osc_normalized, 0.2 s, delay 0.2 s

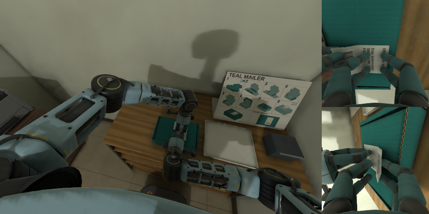R 399 -5 953, 81 -2 -58, -58 2 -81, 16, tips 19 -15 131, 19 18 131, -19 15 131, -19 -15 130. L 471 -17 942, 0 0 -100, 100 -1 0, 22, tips 19 19 131, 19 -20 131, -19 -19 131, -19 19 131. Base. Camera 123 18 1546, 59 14 -79, 23 -97 0

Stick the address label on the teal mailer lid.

[-0.050, 0.006, 0.016, -0.005, 0.009, -0.137, 0.71, 0.000, 0.000, 0.000, 0.000, -0.012, -0.002, 0.000, 0.000, 0.000, 0.000, 0.000, 0.000, 0.000, 0.000, 0.000, 0.000, 0.000, 0.000, 0.62, 0.000, 0.000, 0.000, 0.000, 0.000, 0.000, 0.000, 0.000, 0.000, 0.000, 0.000, 0.000, 0.000, 0.000, 0.000]
